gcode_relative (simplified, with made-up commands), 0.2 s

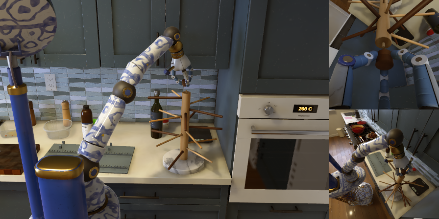R 468 -387 454, 28 -28 -92, 93 31 19, 27, tips 0 -22 145, 20 11 146, -18 11 145. Base. Camera -969 -372 906, 92 5 -38, 6 -100 1

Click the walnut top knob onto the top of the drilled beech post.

G91 G1 X-0.5 Y-0.1 Z-4.0 A0.4 B0.2 C0.0 S12.1
